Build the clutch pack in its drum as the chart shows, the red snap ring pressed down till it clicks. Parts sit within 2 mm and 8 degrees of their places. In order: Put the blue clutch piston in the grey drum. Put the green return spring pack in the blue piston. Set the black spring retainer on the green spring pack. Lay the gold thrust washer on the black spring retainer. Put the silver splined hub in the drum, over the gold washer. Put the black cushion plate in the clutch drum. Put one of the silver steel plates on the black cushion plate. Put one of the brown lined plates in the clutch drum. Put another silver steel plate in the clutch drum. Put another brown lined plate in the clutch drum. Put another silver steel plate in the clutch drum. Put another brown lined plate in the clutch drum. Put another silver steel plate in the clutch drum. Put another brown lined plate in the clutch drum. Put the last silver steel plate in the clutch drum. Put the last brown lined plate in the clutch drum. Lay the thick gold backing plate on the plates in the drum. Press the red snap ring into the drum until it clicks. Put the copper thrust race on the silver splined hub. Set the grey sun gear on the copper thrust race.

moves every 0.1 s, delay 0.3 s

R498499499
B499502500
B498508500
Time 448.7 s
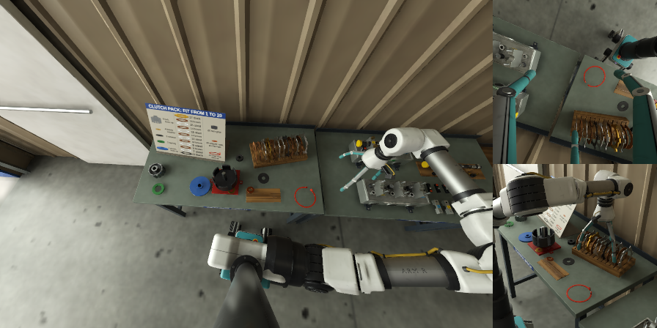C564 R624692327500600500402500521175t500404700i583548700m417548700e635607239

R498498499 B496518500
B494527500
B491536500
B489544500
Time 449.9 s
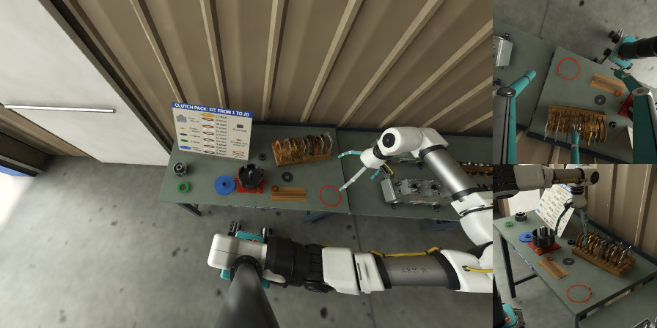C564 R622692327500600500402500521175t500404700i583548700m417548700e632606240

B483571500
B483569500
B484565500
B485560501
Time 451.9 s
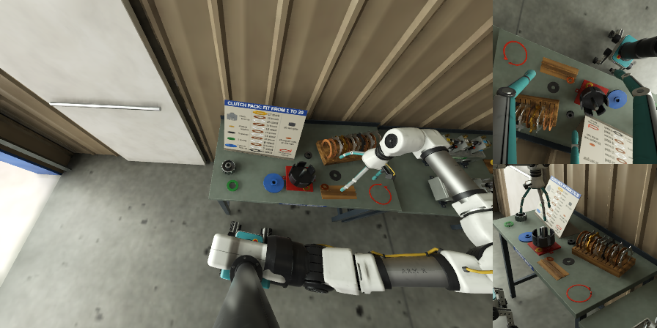C564 R624692327500600500402500521175t500404700i583548700m417548700e635607239

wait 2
R499499498
R500500496
R502501493500500501500
R504502490501499501500e505510488
R506503487501499502500e506512484
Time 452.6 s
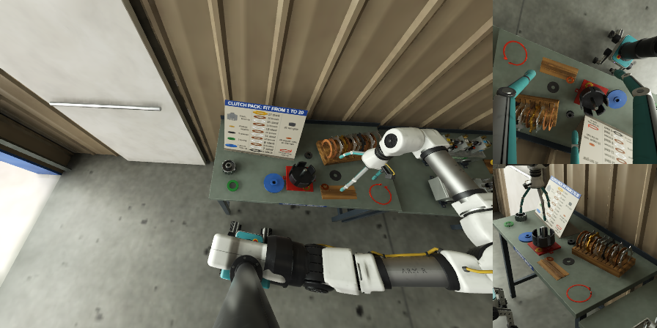C564 R624692327500600500402500521175t500404700i583548700m417548700e635607239

R506505485501498502500e507514481
R506507483501498503500e508518479
R505509482501497504500e509521478
R504512480501497505500e509524476
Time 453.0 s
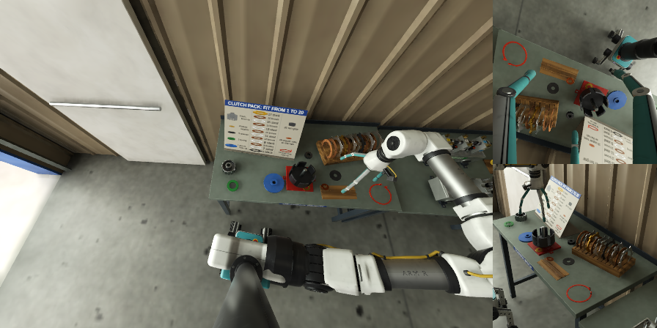C564 R626693325499600501402499520175t500404700i583548700m417548700e636609236

R502514480502495505500
R499517481502494506500
R494520482502493506500
R490523485502491507500
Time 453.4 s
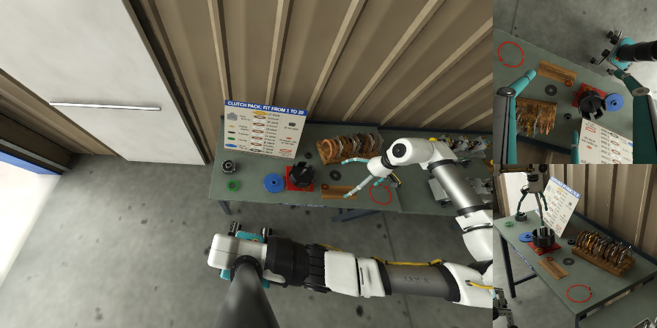C564 R627696319494600502402494517175t500404700i583548700m417548700e639616228

R485524487503489507500e510543484
R479526491503487508500e510545487
R473526494504485509500e510550491
R467526499504483509500e509550498
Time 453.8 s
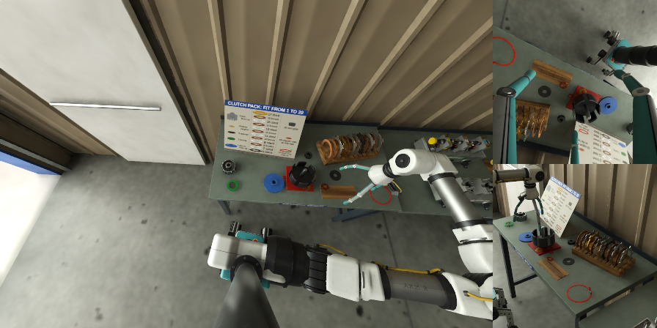C564 R626703314487599504401487510175t500404700i583548700m417548700e641626222

R461525503505481509500e508550504
R456524507505479508500e506546512
R451521510506477507500
R447518512506475506500e505540524
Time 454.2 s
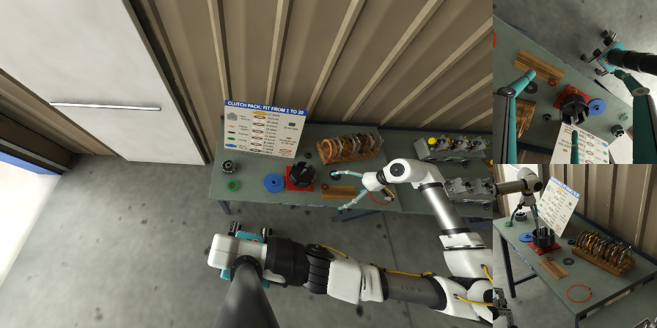C564 R619710313479598505402479496175t500404700i583548700m417548700e644638220

R444515514506473505500
R442511515507471504500e502531536
R441508515507470502500e500525540
R441504515508469501500e499514542
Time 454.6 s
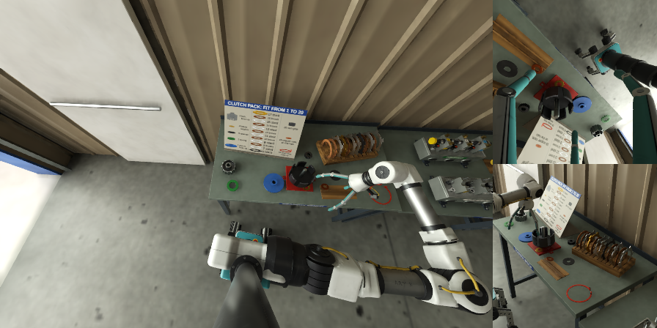C564 R603718316469595505409472470175t500404700i583548700m417548700e646655227

R439501514508467499500e498510547
R443499512508468498500e497505545
R448497510508469496500e495500546
R452496507507469495500e494496545
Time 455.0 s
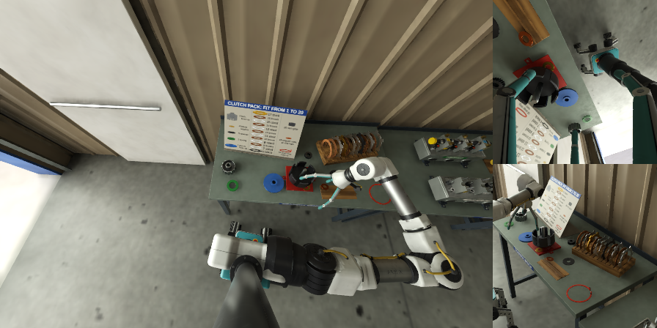C564 R586720320466594501424473442175t500404700i583548700m417548700e646663241

R457495506507470493500e494490543
R462495504507471492500e491486543
R467494503506473491500e491481540
R472494501506474491500e490480536
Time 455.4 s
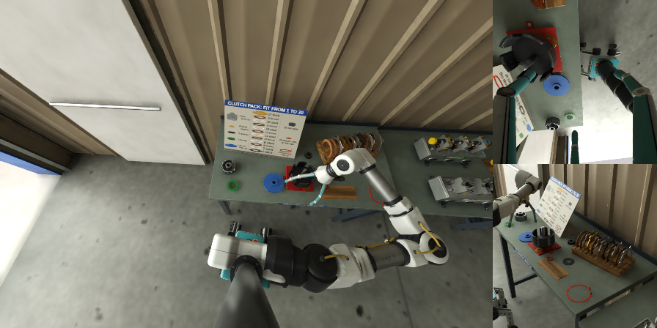C564 R571720323470595498446481418175t500404700i583548700m417548700e644663256

R476494501505476490500e491478532
R481494500505478490500e490476529
R485494500504480490500e490477526
R488495499504482490500e492478520
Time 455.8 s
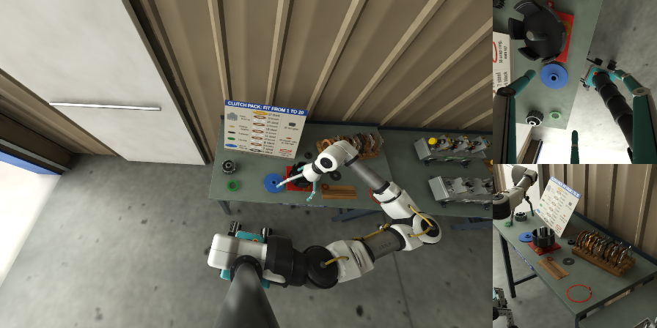C564 R562719324479598497470491405175t500404700i583548700m417548700e641657269

R491495499503484491500e491479518
R493496499503487492500e493480513
R496496499502489493500e495483509
R497496499502491494500e495486507
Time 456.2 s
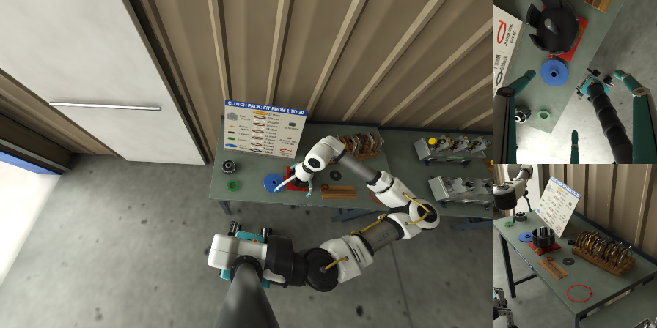C564 R559718324490599498491497400175t500404700i583548700m417548700e638650277

R498497499501493495500e498491504
hold
hold
R498499499501499499500
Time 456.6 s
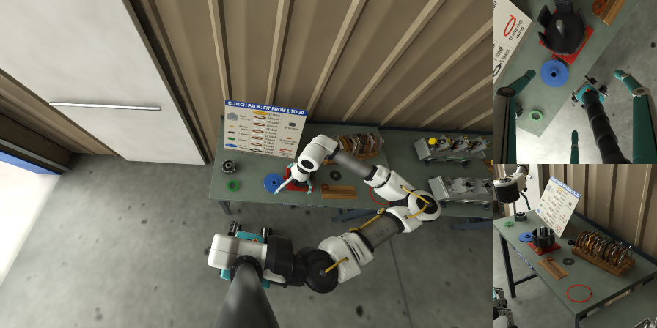C564 R558717324497600499501499400175t500404700i583548700m417548700e636646280

hold
hold
R498498499500500500500
hold
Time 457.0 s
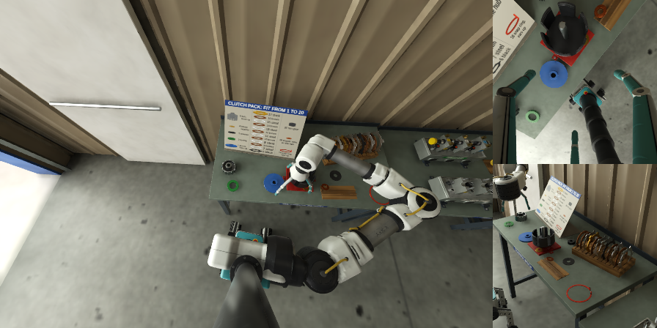C564 R559717324500600500505500400175t500404700i583548700m417548700e636645282

R499498500t500501500i499499500m501499500
R497493503t500507500i494497500m506497500
R494486507t500512500i490494500m510494500
R488493518t500511500i490495500m510495500
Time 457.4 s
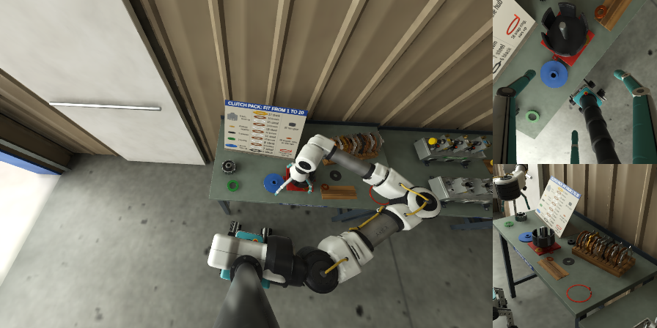C564 R558717324500600500505500400175t500404700i583548700m417548700e636644282

R482507530t500511500i491495500m509495500
R478526538t500511500i491495500m509495500
R476540541t500511500i491494500m509494500e477516535
R477550538t500511500i491494500m509494500e479519531
